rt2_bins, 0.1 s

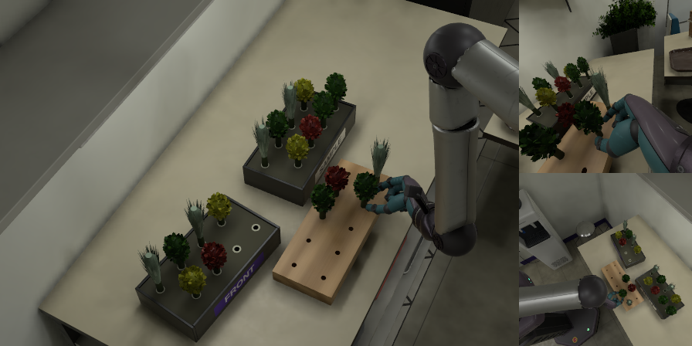R 472 -182 72, 80 2 -60, 3 -100 0, 17, tips 15 24 125, 15 69 126, 6 43 74, -9 40 66, -22 39 59. Base. Camera 282 682 1257, 29 -55 -78, -91 -40 -6

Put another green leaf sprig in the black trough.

0 130 128 126 128 128 128 209 128 128 128 128 128 128 128 128 128 128 128 128 128 128 128 128 128 128
